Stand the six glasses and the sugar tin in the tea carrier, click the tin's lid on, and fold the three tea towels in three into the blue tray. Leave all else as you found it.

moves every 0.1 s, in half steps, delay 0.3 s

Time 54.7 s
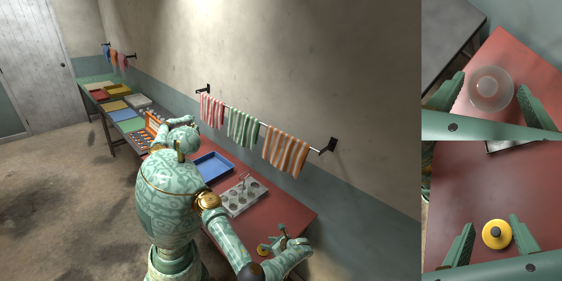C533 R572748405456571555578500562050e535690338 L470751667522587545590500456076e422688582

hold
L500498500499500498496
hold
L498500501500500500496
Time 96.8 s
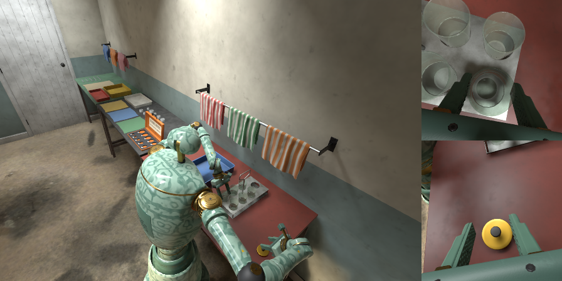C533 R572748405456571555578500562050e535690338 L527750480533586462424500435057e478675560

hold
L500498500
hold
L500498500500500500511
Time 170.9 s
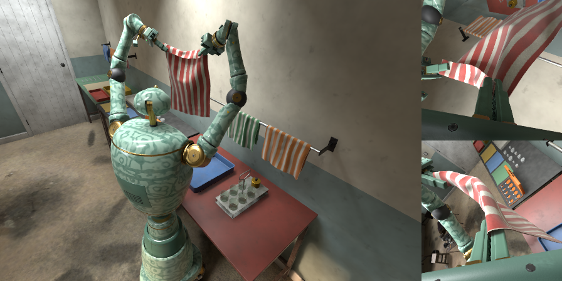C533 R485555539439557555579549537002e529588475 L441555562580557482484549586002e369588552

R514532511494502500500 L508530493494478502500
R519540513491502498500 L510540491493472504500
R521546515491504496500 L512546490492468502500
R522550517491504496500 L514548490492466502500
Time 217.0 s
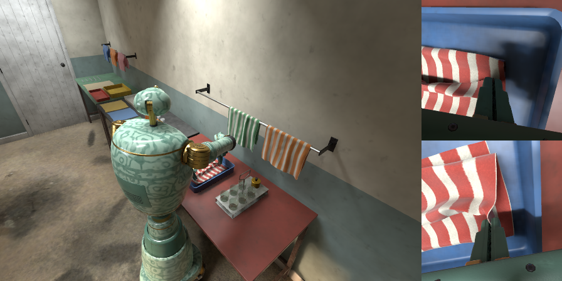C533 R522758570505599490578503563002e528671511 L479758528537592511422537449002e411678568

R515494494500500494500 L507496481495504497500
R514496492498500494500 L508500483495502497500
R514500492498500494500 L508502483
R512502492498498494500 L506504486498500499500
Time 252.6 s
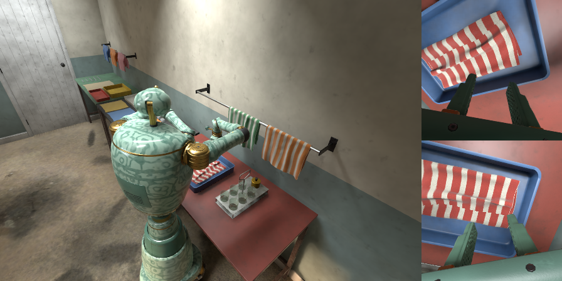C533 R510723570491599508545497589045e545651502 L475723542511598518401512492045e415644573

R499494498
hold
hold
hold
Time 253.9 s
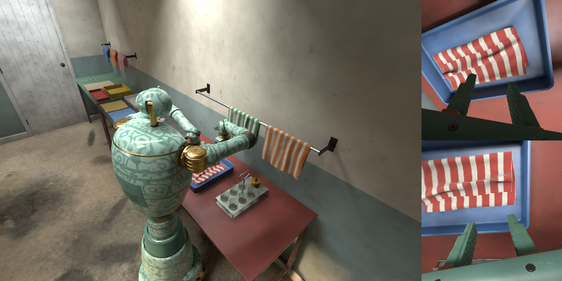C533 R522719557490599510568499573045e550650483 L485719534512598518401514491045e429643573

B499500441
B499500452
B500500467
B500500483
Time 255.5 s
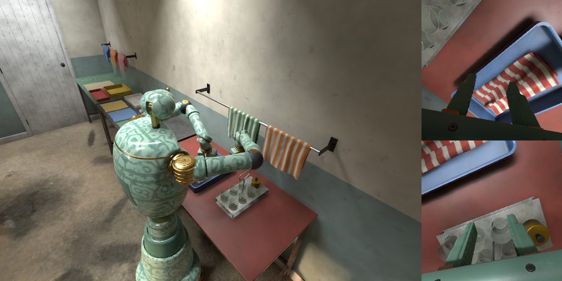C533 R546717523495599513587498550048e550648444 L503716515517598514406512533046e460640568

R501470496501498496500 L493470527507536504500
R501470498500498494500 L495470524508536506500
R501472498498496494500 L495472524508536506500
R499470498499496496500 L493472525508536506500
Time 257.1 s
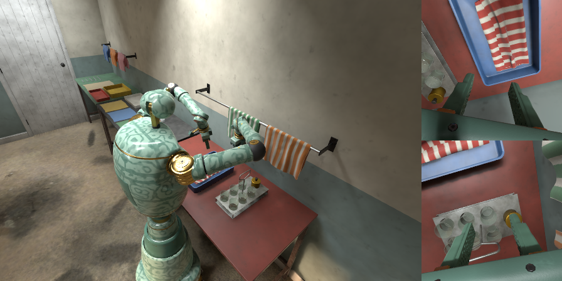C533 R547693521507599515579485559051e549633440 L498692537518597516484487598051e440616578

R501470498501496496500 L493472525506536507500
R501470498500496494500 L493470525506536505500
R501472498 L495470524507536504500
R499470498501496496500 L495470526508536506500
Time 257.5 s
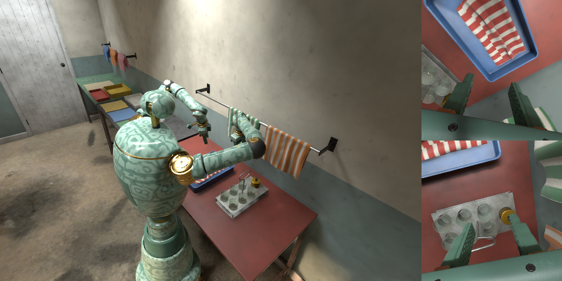C533 R547686520510598516577482561054e549629439 L496686543519597516511481598054e434612580

R501470496501496496500 L495472524508536506500
R501470496500496494500 L493472525507536504500
R501472498 L493470525508536506500
R499470498501496496503 L493470525506534507503
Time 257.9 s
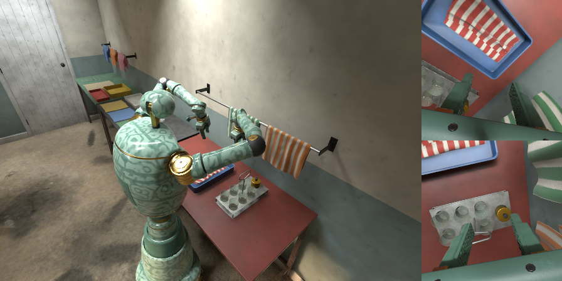C533 R548680520513598517575479563054e548625438 L495680548519597516537477590054e428609581

R501468498500496494500 L497468526507534504500
R504464499502498493500 L501464525507532504500
R505454503504500493500 L508454527509524502500
R506442505506502492500 L517444528510518497500
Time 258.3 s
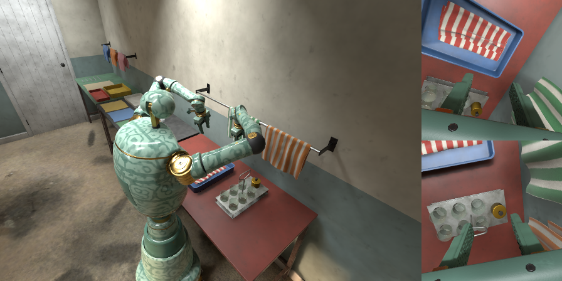C533 R548674519516597517572476565055e547622437 L494674554520597516560475576055e422607582

R507430508506502492500 L528432531508510493500
R510422512507504490504 L536422531510504491504
R510418514509506489500 L543416531509500489500
R510416514509506489500 L543416533509500489505e507470473
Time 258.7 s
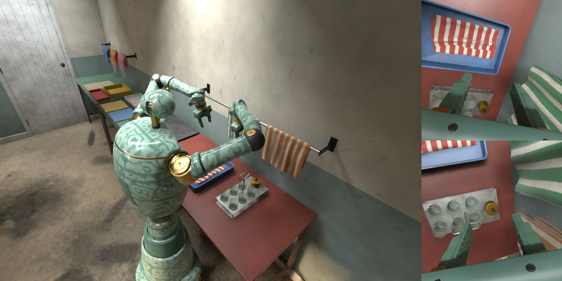C533 R549665520521596520570471565057e545617436 L496664560523596518574471561057e418604581

R512416513509506489500 L543418533511500488500
R513422515509506489500 L543422533511500488500
R518438520509504489500 L545436533509500489500
R524454524508502491500 L548454534507500490500
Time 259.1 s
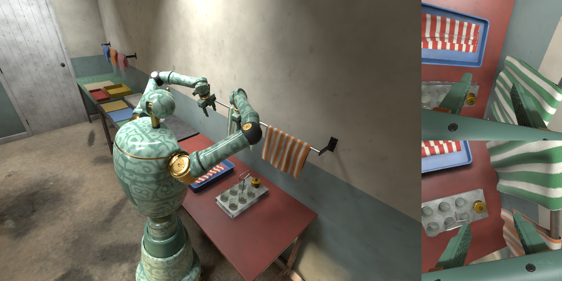C533 R551647522529592525570462560061e541609437 L504647566530593523573462558057e419598576

R531476528505502494500 L551478537
R535492534503500495500 L551494537505500494500
R535504534503500495500 L548502534
R529506527 L539504528503500497500
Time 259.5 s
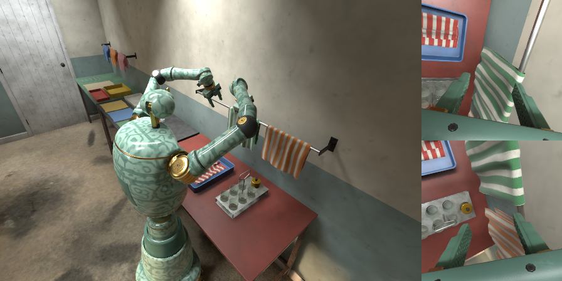C533 R555634526536588529569453555061e537604440 L514634573536589529570454555062e424595572

R522504519 L527504519
R514500511 L515502510501500498500
R506500505502500499500 L506500505
L501500502
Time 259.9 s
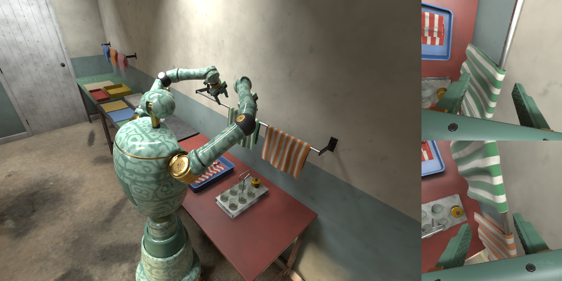C533 R562634533538587530568451555061e536605446 L524634581538587530568451554062e432598570

hold
hold
R500504500499500498507 L502504499500500500506
R502512501499500498513 L506512498500500500512
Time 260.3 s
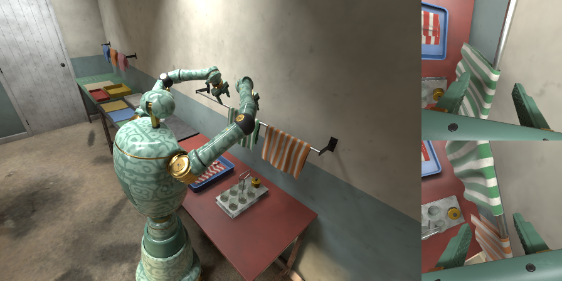C533 R564634535539587531568450554061e536606448 L526634582539587531568450554062e433599570

R506524500 L510524497
R513534500 L514534498502500499500
R515542502 L518542499
R516548504 L521548500
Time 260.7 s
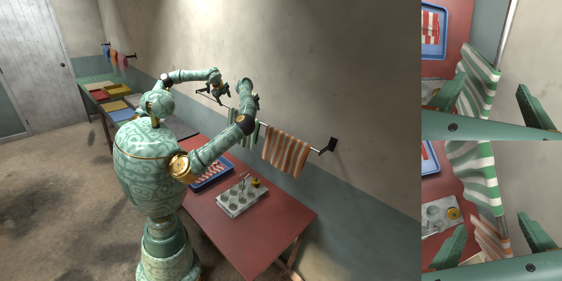C533 R564636535539587531567450554074e536606448 L527636582539587531568450554074e434599570

R516546506 L520548505
R517546508502500499503 L519546507500500500503
R515542510 L517542509
R516540512 L518540511
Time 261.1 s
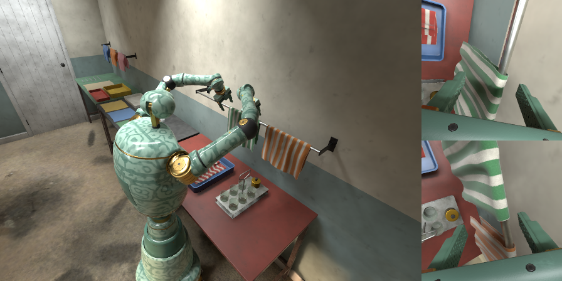C533 R568645536539587531567450554074e539611447 L531645582539587531568450554074e437603571

R519538513 L517540514
R517538514 L517538514
R514534513 L515534510
R511530509 L513528509
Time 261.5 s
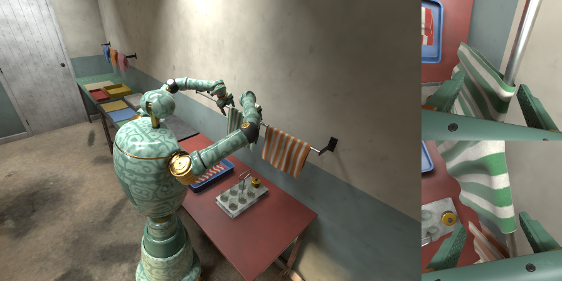C533 R572654538539586531568450554077e541616449 L536655585539587531568450554077e441608572

R510520505 L508520506
R505512503 L504512505
R502504501 L501504502
R500500500
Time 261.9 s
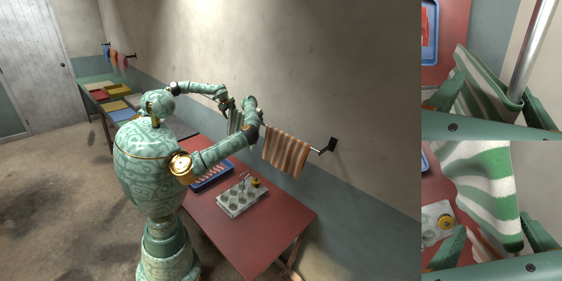C533 R575662541539586531568450554077e542621451 L539662587539587531568450554077e445613573

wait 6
R498498499
R497498497 L498500499
R497500497
R497500497 L497500497
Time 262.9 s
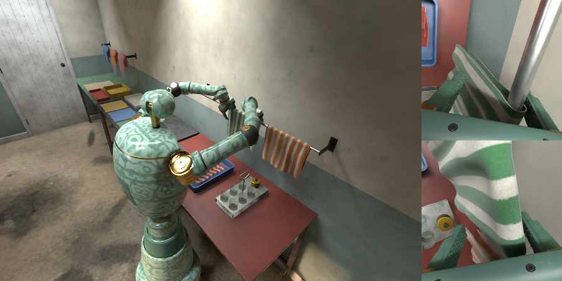C533 R576663541540586532567449554077e542622452 L539663588539587531568450554077e445614573

R497500497 L497502497
R497500497 L497502497
R497500497 L495500497
R495500497 L495500497
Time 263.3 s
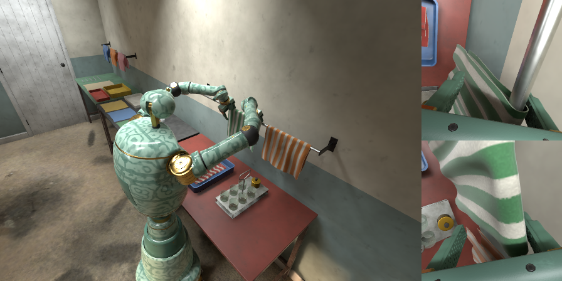C533 R575663541540586532567449554077e543622452 L539663587539587531568450554077e445614573

R495500497
L497500497
R498502499 L497500497
R495502497 L497500497
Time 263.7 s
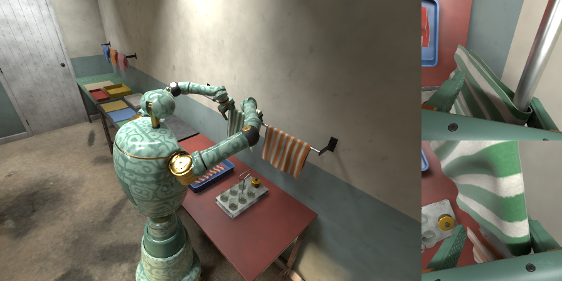C533 R575663540540586532567449554077e543622451 L538664587539587531568450554077e444614574

L497502497
R499498498500500500497 L499498498
R499498498500500500497
R498500499
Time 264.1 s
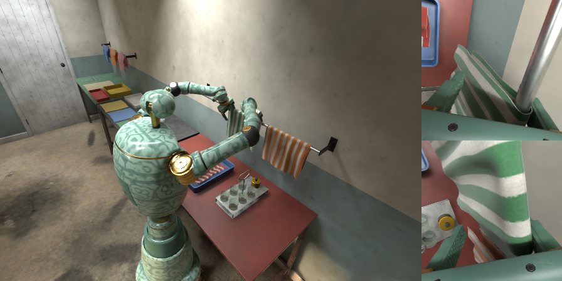C533 R575663540540586532567449554078e543622450 L538664587539587531568450554077e444614574

hold
hold
hold
hold
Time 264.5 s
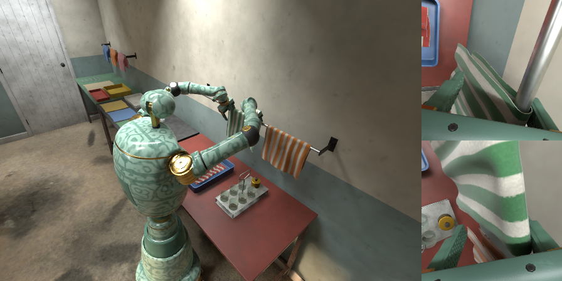C533 R575663540540586532567449554076e543622451 L538664587539587531568450554077e444614574

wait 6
L497500497
hold
hold
L497500497
hold
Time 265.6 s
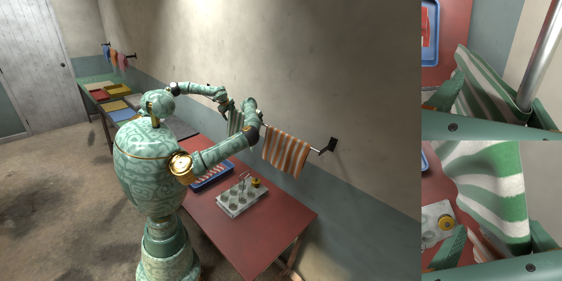C533 R575663540540586532567449554076e543622451 L538664587539587531568450554077e444614574

R498498499 L498498499
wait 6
R497496497 L497496497
R494492495 L495492497
R494490495 L494490495
R494490495 L494490493
R494490495 L494490495
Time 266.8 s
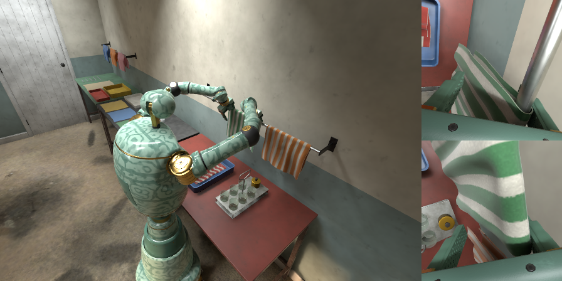C533 R575663540539586532568449554075e543622451 L538664586539587531568450554077e444614574

R493490496 L494490495
R492490494 L494490495
R494490493 L494490495
R494490495 L494490495
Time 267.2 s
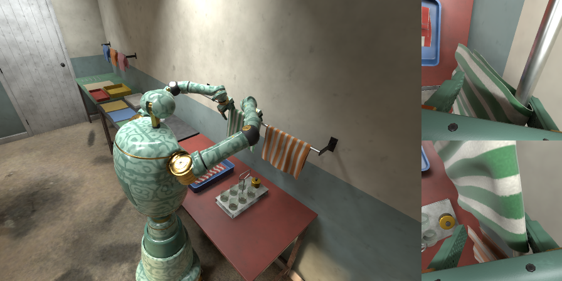C533 R574661540540586532567449554075e543620450 L537662586539587531568450554077e443613574

R494490495 L494490493
R493490496 L492490494
R494492495 L493490496
R494494495
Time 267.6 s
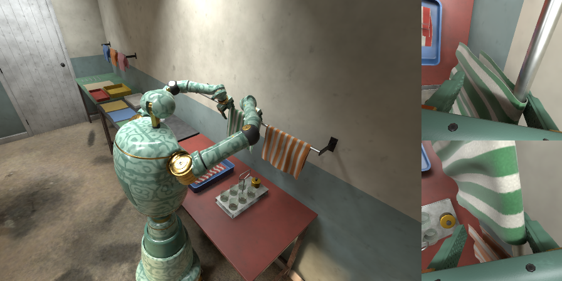C533 R573660539540586532567449554075e543619449 L536661585539587531568450554077e443612574

hold
hold
hold
hold
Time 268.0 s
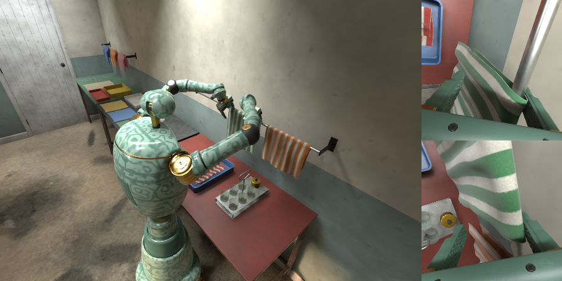C533 R572658538540586532567449554076e542618449 L536659585539587531568450554077e442611574

hold
hold
hold
hold
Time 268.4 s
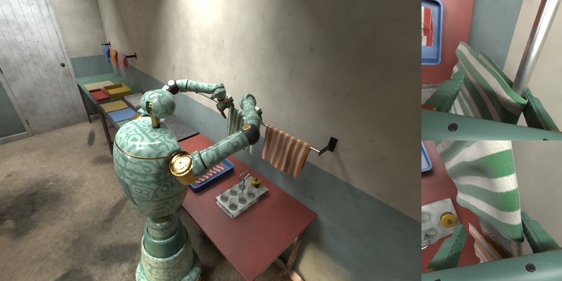C533 R572658538540586532567449554076e542618449 L536659585539587531568450554077e442611574

hold
hold
hold
hold
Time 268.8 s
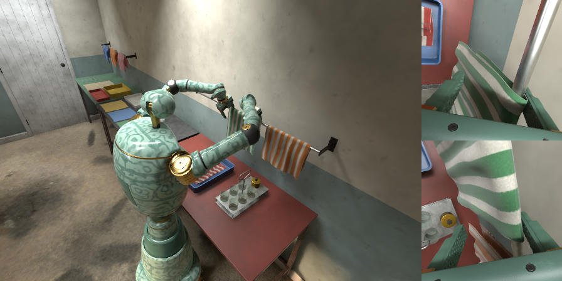C533 R572658538540586532567449554076e542618449 L536659585539587531568450554077e442611574

hold
hold
hold
hold
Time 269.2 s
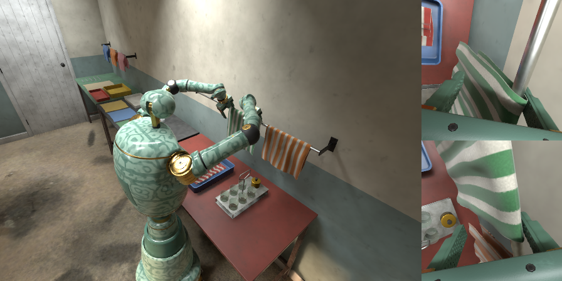C533 R572658538540586532567449554076e542618449 L536659585539587531568450554077e442611574

hold
hold
hold
hold
